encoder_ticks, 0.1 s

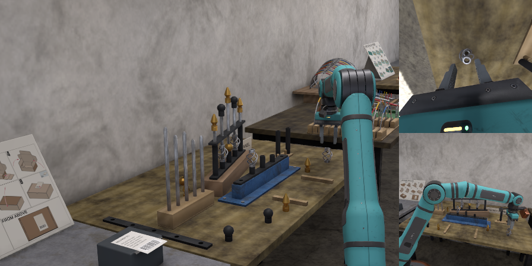R joints 53 24 79 0 77 12, 560 -668 856, 0 0 -100, 91 42 0, 43. Base. Camera -493 1232 1410, 67 -70 -23, -73 -68 -3
2653,2324,2944,2046,2921,2188,43,0,0,2048

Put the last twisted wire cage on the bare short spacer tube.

2653,2324,2948,2046,2916,2188,43,0,0,2048
